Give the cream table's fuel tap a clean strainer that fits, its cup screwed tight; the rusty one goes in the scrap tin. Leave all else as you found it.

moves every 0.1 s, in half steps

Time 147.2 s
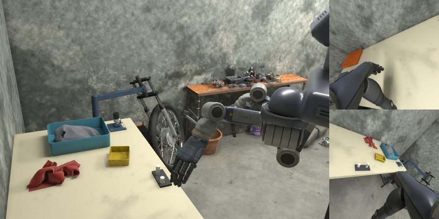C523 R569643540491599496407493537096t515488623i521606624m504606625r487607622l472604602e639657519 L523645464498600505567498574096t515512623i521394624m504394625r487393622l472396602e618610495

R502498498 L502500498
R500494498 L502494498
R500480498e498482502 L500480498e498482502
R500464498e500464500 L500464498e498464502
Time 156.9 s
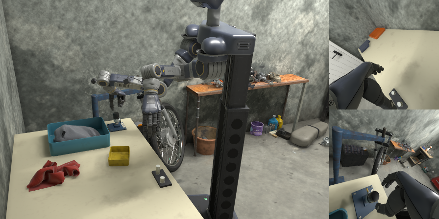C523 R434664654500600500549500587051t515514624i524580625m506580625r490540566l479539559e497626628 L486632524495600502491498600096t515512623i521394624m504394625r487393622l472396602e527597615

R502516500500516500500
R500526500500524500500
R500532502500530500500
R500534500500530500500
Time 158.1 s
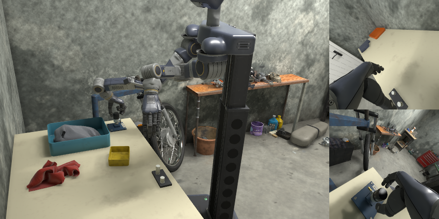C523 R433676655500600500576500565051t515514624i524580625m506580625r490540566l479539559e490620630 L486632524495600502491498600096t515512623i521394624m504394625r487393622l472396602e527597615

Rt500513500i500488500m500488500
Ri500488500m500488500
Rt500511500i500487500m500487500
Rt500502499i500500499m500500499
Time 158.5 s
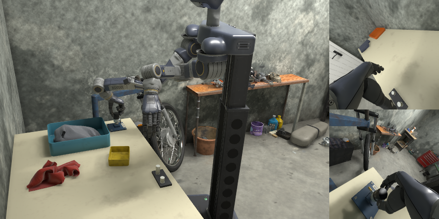C523 R433676655500600500576500565032t515522625i524569626m506569626r490540566l479539559e490620630 L486632524495600502491498600096t515512623i521394624m504394625r487393622l472396602e527597615

Rt501516496i499495498m500497497r500501498l500500498
R502500500t503529490i498489496m499491495r501500497
Rt504534487i498485495m499487494l501500497
Rr500500497
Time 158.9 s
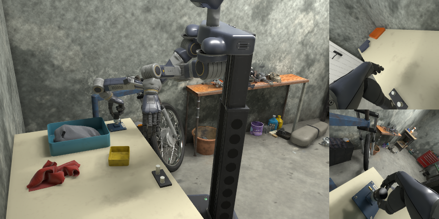C523 R433676654500600499576500565028t515525624i523568625m506567624r490540564l479539557e490620630 L486632524495600502491498600096t515512623i521394624m504394625r487393622l472396602e527597615

Rt504534487i498481494m500485494r500500497l501501498
Rr500500497l501501498
Rr500500497l500500498
Rr500500497l500500498
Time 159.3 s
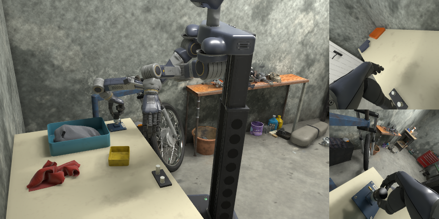C523 R433676654500600499576500565027t515525624i524568625m507566624r491540560l479540554e490620630 L486632524495600502491498600096t515512623i521394624m504394625r487393622l472396602e527597615

R504498502502498500500
R502498502502488500500m499486495r500501498l500501498
R502498502500478500500
R502498502500470500500
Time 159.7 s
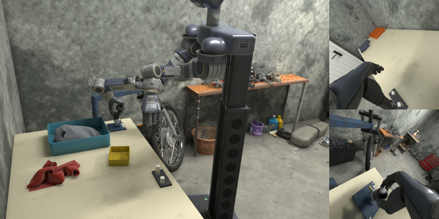C523 R433676654500600500570500571027t516525624i524568625m506566624r491541558l479541552e492622630 L486632524495600502491498600096t515512623i521394624m504394625r487393622l472396602e527597615

R502498502500464500500t502535486r499501499l500501499
R502498502500456500500
R500498502502448502500
R498498504502436502500t495535486r500501499
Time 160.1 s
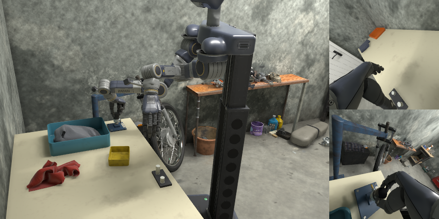C523 R434676654501600500549500587026t521525624i523568625m505564624r490541557l478542551e500629630 L486632524495600502491498600096t515512623i521394624m504394625r487393622l472396602e527597615

R498498504500424500500
R498498502500410500500
R500500500500402502500
R502500500500400502500
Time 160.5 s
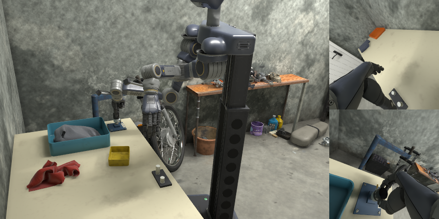C523 R433676655500600500481500598027t513525624i524568625m506567624r490542556l478542551e516639636 L486632524495600502491498600096t515512623i521394624m504394625r487393622l472396602e527597615

R502498500500398500500
R502500500500398500500t504533487m500484493r500501500
R504500498500400500500
R504498498500402500500
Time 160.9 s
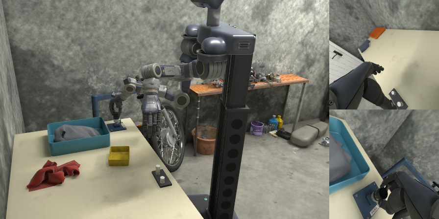C523 R433676655500600500417500556027t512526624i524568625m506567625r490543556l478542551e531645646 L486632524495600502491498600096t515512623i521394624m504394625r487393622l472396602e527597615

R504498498500404500500
R504498498498404500500e503502524
R504500496498404500500e481498531
R506500496500402500500t506533487
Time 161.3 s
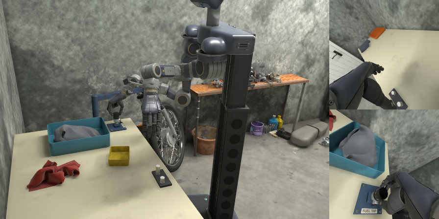C523 R433676655500600500400500496027t512526624i524568625m506567625r490543556l478542551e532646652 L486632524495600502491498600096t515512623i521394624m504394625r487393622l472396602e527597615

R506498498500400498500
R506500498498398498500
R506500498498398498500
R506498496500398498500t508533487
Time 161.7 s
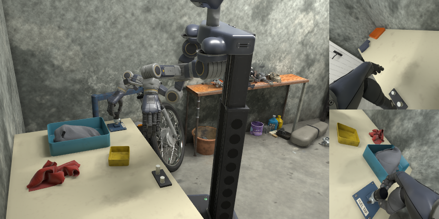C523 R432676655499600500431499428027t512526624i524568625m506568624r490543556l478542551e518642657 L486632524495600502491498600096t515512623i521394624m504394625r487393622l472396602e527597615

R506498498500398496500
R506498498500398496500
R508498498500398496500
R508498498500398498500
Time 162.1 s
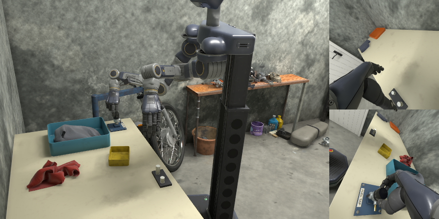C523 R432676655499600500501500400027t514525624i524568625m506567624r490543556l478542551e499632664 L486632524495600501491498600096t515512623i521394624m504394625r487393622l472396602e527597615

R508498500500400498500
R510498500502410496500
R508498502502426496500
R508498502500456496500
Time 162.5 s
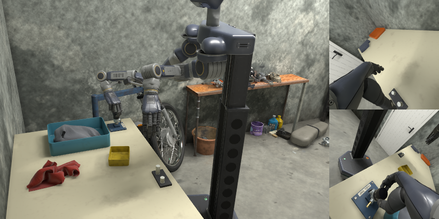C523 R432676654499600500570500429027t514525624i524568625m506567624r490543556l478542551e486620666 L486632524495600502491498600096t515512623i521394624m504394625r487393622l472396602e527597615

R508498502500484498500
hold
hold
hold
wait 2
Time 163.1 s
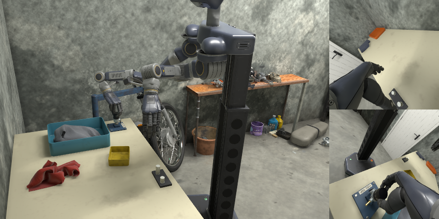C523 R432676654499600499575500434027t515525624i524568625m506566624r490543556l478542551e485618665 L486632524495600502491498600096t515512623i521394624m504394625r487393622l472396602e527597615

R504498500500500500500
hold
R504498500
hold
R502498498500500500500
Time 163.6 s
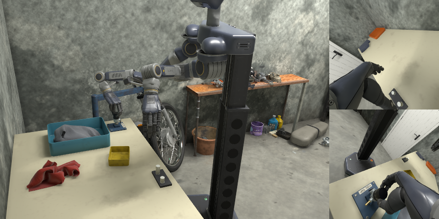C523 R432676654498600499575500434027t515525624i524568625m506566624r490543556l478542551e485618665 L486632524495600502491498600096t515512623i521394624m504394625r487393622l472396602e527597615

hold
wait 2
R506498502502502498500t504528491i497484496m499488496
R508498504504502496500t502511498i499494499m500495499
Rt500499500i500501500m500501500
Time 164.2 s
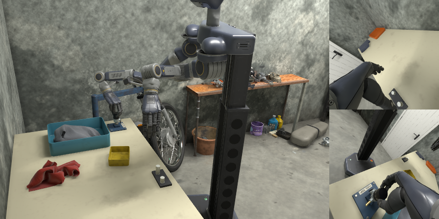C523 R432676654499600499575500434028t514525624i524568625m506567624r490543556l478542551e484618665 L486632524495600502491498600096t515512623i521394624m504394625r487393622l472396602e527597615

R506498502502502500500t501498500i501502500m501502500
R506498502500502500500t501498500i500503500m500503500
R506498502500506500500t501497500i500504500m500503500
R504498500500530500500t501493500i500506500m500508500r500499504l500500502
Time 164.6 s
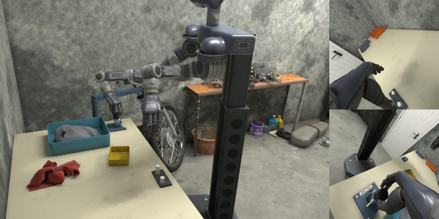C523 R433676655500600500573500432035t514521624i524572625m506570625r490543556l478542551e485619665 L486632524495600501491498600096t515512623i521394624m504394625r487393622l472396602e527597615

R502500498500556500500t501495500i500504500l500499503
R502500498500578500500t500498500m500503500r500497504l500499503
R502498498500594500500r500499505l501498505
R504498498500602500500t500501500r500499505
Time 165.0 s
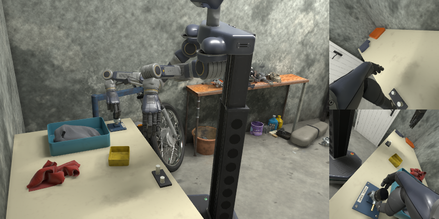C523 R433676655500600500525500403044t515517624i524575625m506576625r490540562l478540555e496629665 L486632524495600501491498600096t515512623i521394624m504394625r487393622l472396602e527597615

R504498498500602500500r500501503l501499504
R502498498500602500500m500501501r500500502l500500502
R502498498502602500500
R502498498500602500500l500500501
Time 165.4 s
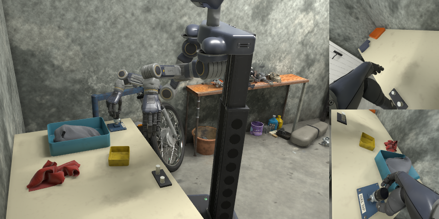C523 R433676655500600500457500410044t515517624i524575625m506576625r490540565l479539559e514641658 L486632524495600501491498600096t515512623i521394624m504394625r487393622l472396602e527597615

R502498498500602500500
R502498498500600500500
R502498496500598502500
R500498496500596502500e543506479
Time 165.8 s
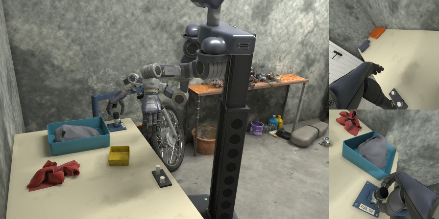C523 R433676655500600500403500474044t515517624i524575625m506577626r490540566l479539560e531646653 L486632524495600501491498600096t515512623i521394624m504394625r487393622l472396602e527597615

R500498498500596500500e521502471
R500498498500598500500e501498468
R502500496500598500500
R502500496500600498500
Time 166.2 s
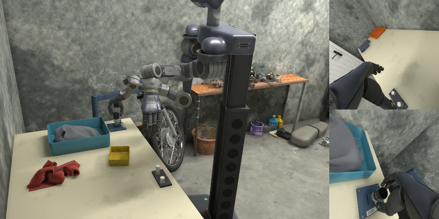C523 R433676655500600499411500546044t515517624i524575625m506577626r490540566l479539560e533645647 L486632524495600501491498600096t515512623i521394624m504394625r487393622l472396602e527597615

R500500498500602498500
R500500498502604498500
R502500498500604498500
R502498498500604498500
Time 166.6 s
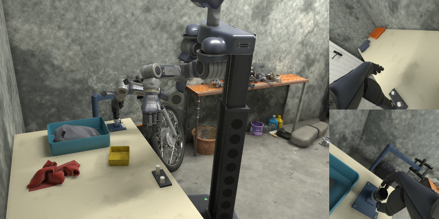C523 R433676655499600500470500595044t515517624i524575625m506577626r490540566l479539560e519641637 L486632524495600501491498600096t515512623i521394624m504394625r487393622l472396602e527597615

R502498498500602498500
R502498498500602498500
R504498500500602500500
R502496500500590500500
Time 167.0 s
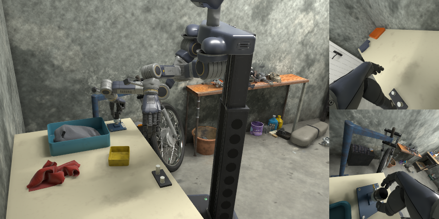C523 R433676655500600500546500589044t515517624i524575625m506577626r490540566l479539560e499628630 L486632524495600502491498600096t515512623i521394624m504394625r487393622l472396602e527597615

R502496500500574500500
R502496500500548500500
hold
hold
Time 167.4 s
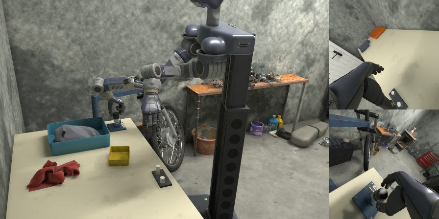C523 R433676655500600500576500565044t515517624i524575625m506577626r490540566l479539560e489620631 L486632524495600501491498600096t515512623i521394624m504394625r487393622l472396602e527597615

R504500500500500500500
hold
Rt500502500i500498500m500497500
Rt500510500i500490500m500489500
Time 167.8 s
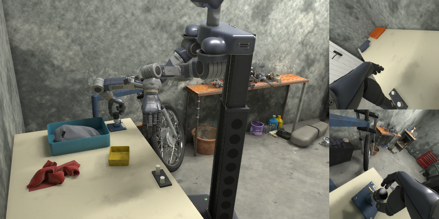C523 R433676655500600500576500565043t515518624i524575625m506576626r490540566l479539560e489620631 L486632524495600502491498600096t515512623i521394624m504394625r487393622l472396602e527597615

Rt500512500i500489500m500488500
Rt500506499i499497499m500497498l500500499
Rt501513496i499497498m500498497r500500498l500500498
Rt502524493i498491497m499493496r500500497l501500497
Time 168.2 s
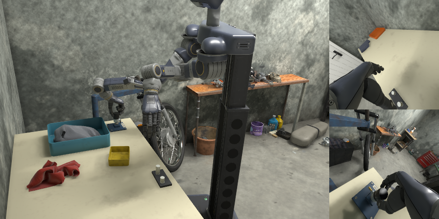C523 R433676655500600500576500565030t515523624i524569625m506568624r490540565l479539559e489620631 L486632524495600502491498600096t515512623i521394624m504394625r487393622l472396602e527597615

R504496500t503526492i498488497m499490497
R504492500500490500500t503527492i498486497m499488497r500500497l501501497
R504490500500474500500t503527491i498486496m500488496r500500497e520514487
R504490500500452500500t502527491l500500498
